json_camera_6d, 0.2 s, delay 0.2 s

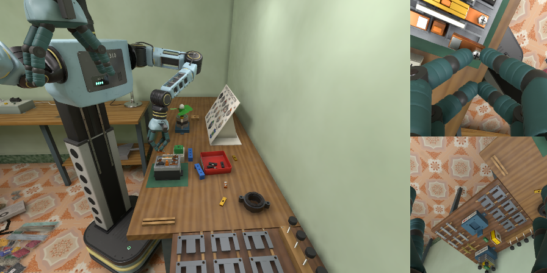R -265 -130 381, -3 88 48, 58 -38 72, 112, tips 19 -66 131, 19 66 131, -19 66 132, -19 -66 131. L -219 45 862, -15 94 30, -86 3 -51, 5, tips 19 8 132, 19 -13 131, -19 -7 130, -19 5 130. Base. Camera 582, 3 -88 -48
{"right": {"position": [-0.265, -0.130, 0.381], "rotation": [-0.812, -0.298, 0.501, 0.582, -0.376, 0.721], "gripper": 0.112, "thumb": [0.019, -0.066, 0.131], "index": [0.019, 0.066, 0.131], "middle": [-0.019, 0.066, 0.132], "ring": [-0.019, -0.066, 0.131]}, "left": {"position": [-0.219, 0.045, 0.862], "rotation": [0.484, 0.332, -0.810, -0.862, 0.025, -0.506], "gripper": 0.005, "thumb": [0.019, 0.008, 0.132], "index": [0.019, -0.013, 0.131], "middle": [-0.019, -0.007, 0.130], "ring": [-0.019, 0.005, 0.130]}, "base": [0.000, 0.000, 0.000]}

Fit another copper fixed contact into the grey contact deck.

{"right": {"position": [-0.265, -0.130, 0.381], "rotation": [-0.812, -0.298, 0.501, 0.582, -0.376, 0.721], "gripper": 0.112, "thumb": [0.019, -0.066, 0.132], "index": [0.019, 0.066, 0.131], "middle": [-0.019, 0.066, 0.132], "ring": [-0.019, -0.065, 0.131]}, "left": {"position": [-0.219, 0.060, 0.869], "rotation": [0.484, 0.328, -0.811, -0.862, 0.018, -0.507], "gripper": 0.000, "thumb": [0.019, -0.001, 0.128], "index": [0.019, -0.001, 0.127], "middle": [-0.019, 0.001, 0.127], "ring": [-0.019, -0.003, 0.127]}, "base": [0.000, 0.000, 0.000]}
